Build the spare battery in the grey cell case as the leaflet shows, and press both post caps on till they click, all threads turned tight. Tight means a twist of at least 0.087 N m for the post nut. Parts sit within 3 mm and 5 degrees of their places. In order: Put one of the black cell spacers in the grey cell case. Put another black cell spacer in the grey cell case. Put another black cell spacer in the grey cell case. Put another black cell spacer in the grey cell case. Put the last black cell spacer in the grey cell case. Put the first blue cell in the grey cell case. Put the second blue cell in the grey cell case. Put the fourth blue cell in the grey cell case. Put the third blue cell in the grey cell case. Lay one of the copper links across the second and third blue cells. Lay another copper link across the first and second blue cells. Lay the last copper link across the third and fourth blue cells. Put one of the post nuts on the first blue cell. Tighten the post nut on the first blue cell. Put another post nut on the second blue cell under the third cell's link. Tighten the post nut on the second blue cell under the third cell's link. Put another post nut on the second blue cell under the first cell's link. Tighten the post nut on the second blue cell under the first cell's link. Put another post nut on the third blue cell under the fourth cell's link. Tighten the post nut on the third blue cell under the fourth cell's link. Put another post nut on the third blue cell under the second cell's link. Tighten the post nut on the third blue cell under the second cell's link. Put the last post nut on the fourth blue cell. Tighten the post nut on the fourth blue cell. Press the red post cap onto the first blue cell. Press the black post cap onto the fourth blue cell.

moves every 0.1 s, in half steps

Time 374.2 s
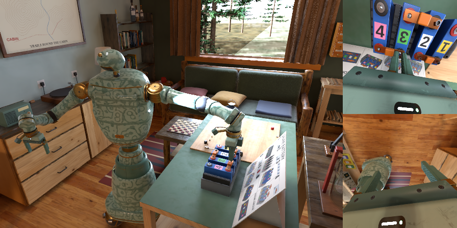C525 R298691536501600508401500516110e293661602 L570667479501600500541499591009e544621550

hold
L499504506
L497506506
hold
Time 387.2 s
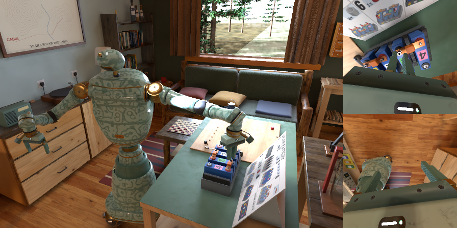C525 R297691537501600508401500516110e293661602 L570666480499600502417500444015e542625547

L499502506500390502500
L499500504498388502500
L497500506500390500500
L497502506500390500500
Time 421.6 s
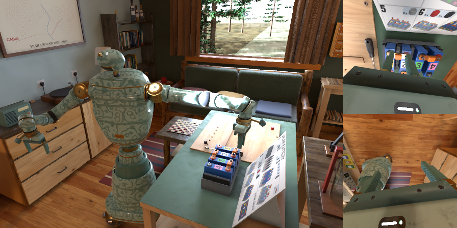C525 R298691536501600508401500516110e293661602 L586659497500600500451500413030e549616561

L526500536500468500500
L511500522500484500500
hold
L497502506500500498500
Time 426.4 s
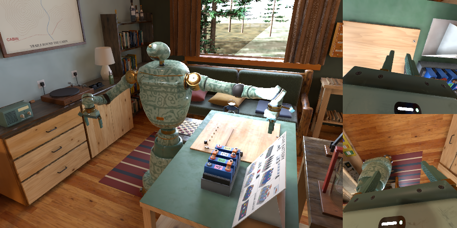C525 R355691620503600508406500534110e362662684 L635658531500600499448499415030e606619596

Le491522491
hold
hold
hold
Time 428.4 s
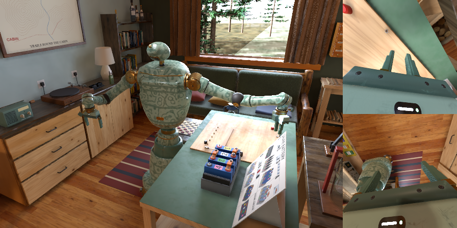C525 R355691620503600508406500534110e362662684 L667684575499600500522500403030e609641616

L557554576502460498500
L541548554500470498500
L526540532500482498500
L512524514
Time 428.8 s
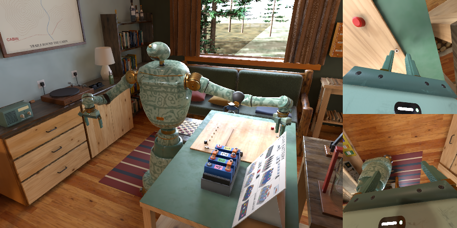C525 R355691620503600508406500534110e362662684 L674692585500600500540500409030e610639618

hold
hold
hold
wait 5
L502504498
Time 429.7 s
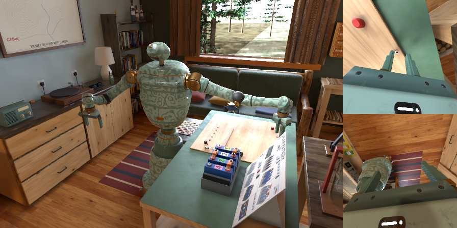C525 R355691620503600508406500534110e362662684 L674693585501600500540500408030e610640618

L502504496
hold
hold
hold
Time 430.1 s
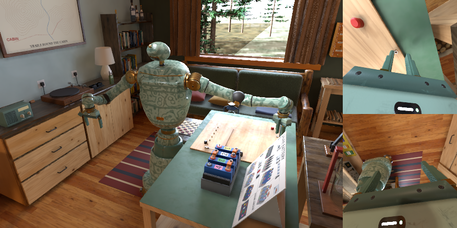C525 R355691620503600508406500534110e362662684 L674693585500600500540500408030e610639617

L495514507500492500500
L490526515500488500500
L492530513500490500500
L499526506
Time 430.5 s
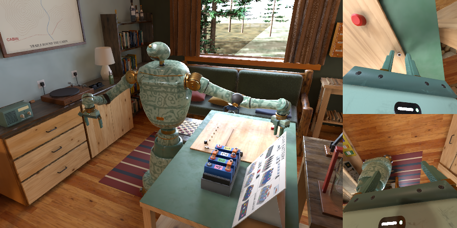C525 R355691620503600508406500534110e362662684 L673697587501600500546500411030e609643620

hold
L500508500
hold
L500502500500500500470
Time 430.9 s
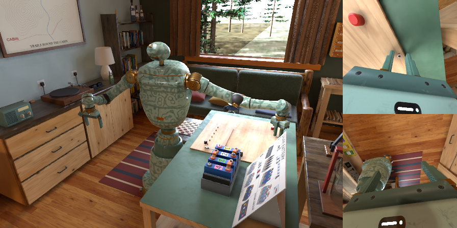C525 R355691620503600508406500534110e362662684 L673699587501600500546500411029e609644620

hold
hold
hold
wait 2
L500478498
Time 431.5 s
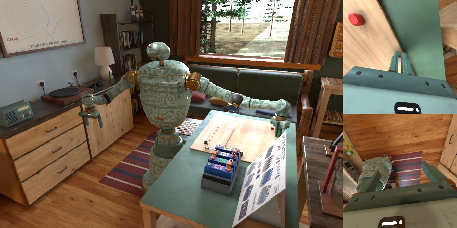C525 R355691620503600508406500534110e362662684 L673698587501600501546500411009e609644620

L497454496500496500500
L488450482500488500500
L476462467500480502500
L460470438500464502500e495498479
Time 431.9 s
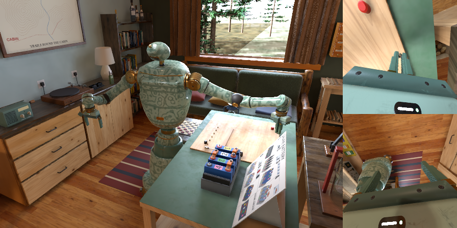C525 R355691620503600508406500534110e362662684 L669688581501600500555500417009e609643619

L444474418500450502500
L429474406500442502500
L421474405498438504500
L415472406498436504500
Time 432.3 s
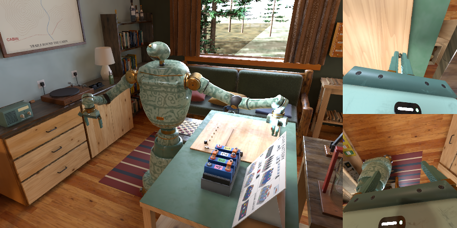C525 R355691620503600508406500534110e362662684 L655682562501600501585500447009e606645613

L409472410498434504500
L402474417498436504500
L397474420498436504500
L394474428498436504500
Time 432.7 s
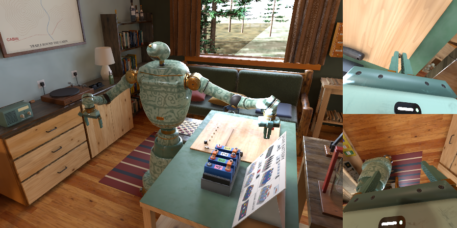C525 R355691620503600508406500534110e362662684 L635676544501600501600499491009e606642608

L388474433498436504500
L383474441499436504500
L382474448499436504500e507428475
L390478460498440504500e503436478
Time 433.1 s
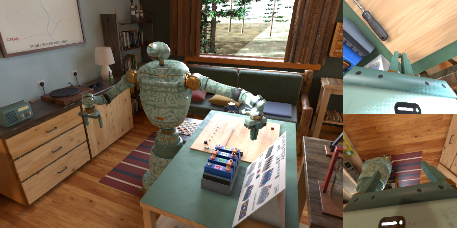C525 R355691620503600508406500534110e362662684 L611670532502600501593498536009e608629604

L399480469498446504500e495456475
L402480475497446506500e486488468
L392478478498440504500e475516458
L381478481500438502500
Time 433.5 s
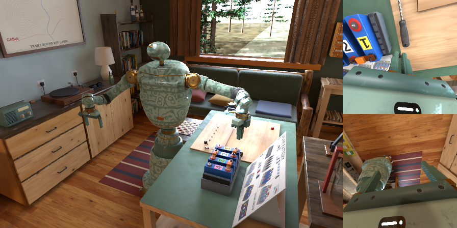C525 R355691620503600508406500534110e362662684 L589665526501600500571500570009e605626597

L381476485500440502500
L394480490500446502500
L422490496500460502500
L452496500500474502500
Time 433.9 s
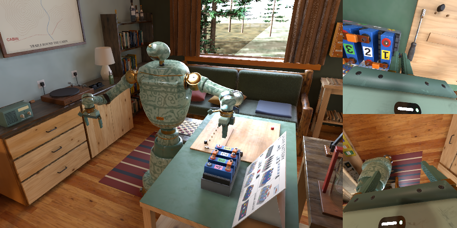C525 R354691620503600508406500534110e362662684 L569661524501600500544500590009e599628588

L478500499
hold
hold
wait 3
L501504504
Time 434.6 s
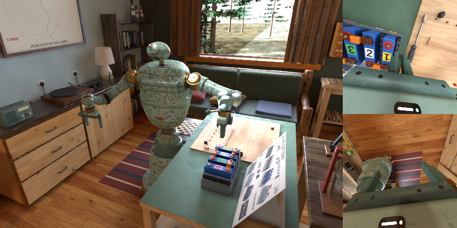C525 R354691620503600508406500534110e362662684 L567661524500600500541500591009e598628587

hold
L500502502
hold
hold
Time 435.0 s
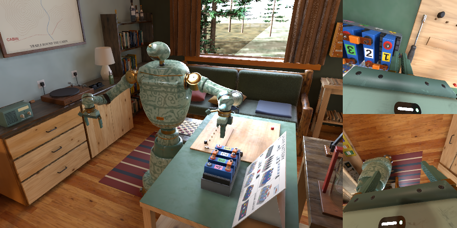C525 R354691620503600508406500534110e362662684 L567661524500600500541500591009e598628587

hold
B502500500
B506499500
B511499500
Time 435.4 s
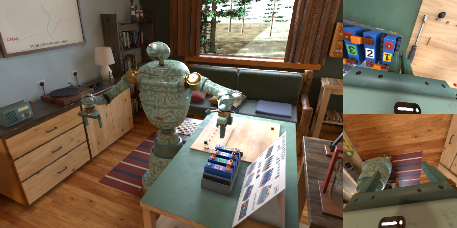C525 R354691619503600508406500534110e362662683 L567661523500600500541500591009e598628586

B515499499
B519498499
B523498499
B526498499
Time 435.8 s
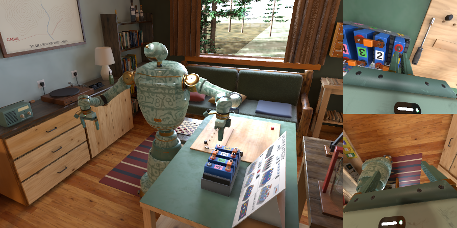C525 R350691611503600508406500534110e359662676 L562661515500600500542500591009e594628579

B528497499
B528497498
L527504510500498502500 B529498499
B529499500
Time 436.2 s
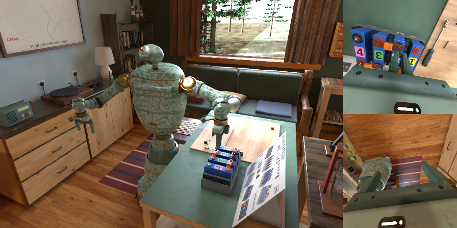C525 R347690598502600509406499534110e353661667 L559663501500600501541499591009e590626569

B528498500
B526496498
B523497499
B520499500
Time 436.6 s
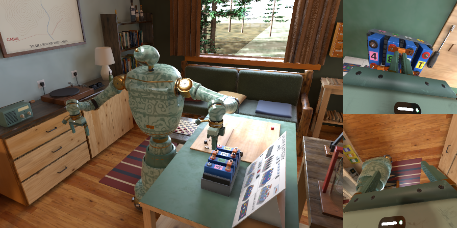C525 R340691591503600508406500534110e349661659 L552661494501600500542499591009e586625560

B516499500
B512499499
B507499499
L505504505
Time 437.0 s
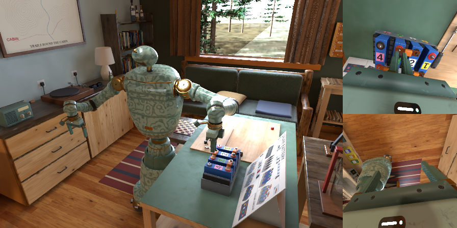C525 R338691587503600508406500534110e347661654 L550661490500600500542499591009e584625555

hold
hold
hold
hold
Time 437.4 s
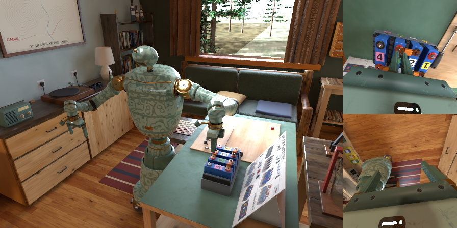C525 R338691587503600508406500534110e347661654 L550661490500600500542500591009e584625555

hold
hold
hold
L498510502
L496518501
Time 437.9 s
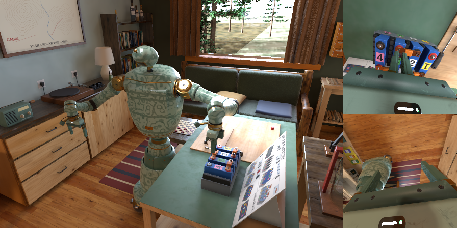C525 R338691588503600508406500534110e347661654 L549662489500600500542500591009e584626555

L500516502
hold
hold
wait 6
L501502506
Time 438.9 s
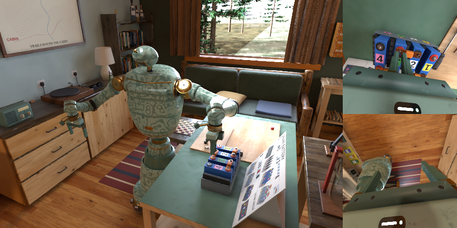C525 R338691588503600508406500534110e347661654 L549663489500600500542500591009e584626555

hold
hold
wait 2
L503502504498500502500
L503504504
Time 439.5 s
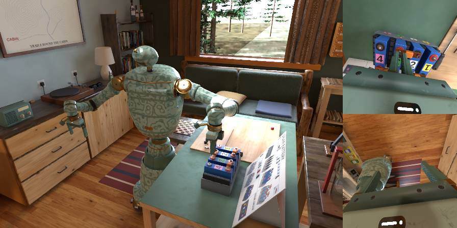C525 R338691587503600508406500534110e347661654 L549663489500600500542500591009e584626555

L503508504
L503510504
L503510504
L503508504
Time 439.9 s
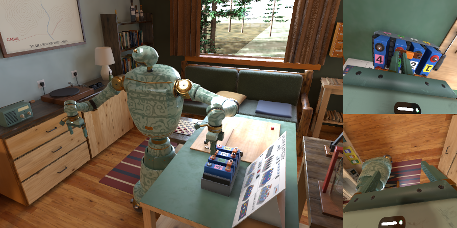C525 R338691588503600508406500534110e347661654 L549665489500600500542500591009e584627556

L501510504
L501510504
L503508504
L503506506
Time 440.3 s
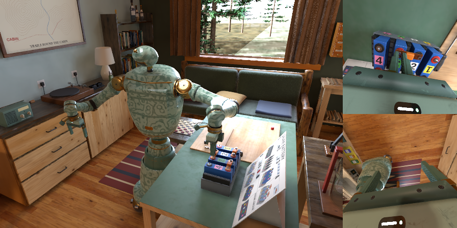C525 R338691588503600508406500534110e347661654 L549666489500600500542500591009e584627556

L503508506
hold
L501506504
L501506504
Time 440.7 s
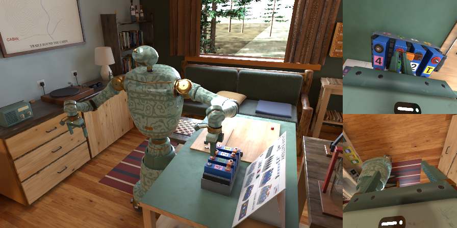C525 R338691588503600508406500534110e347661654 L549667489500600500542501591009e584627556

L503506504
L503506504
L503506504
L503506504
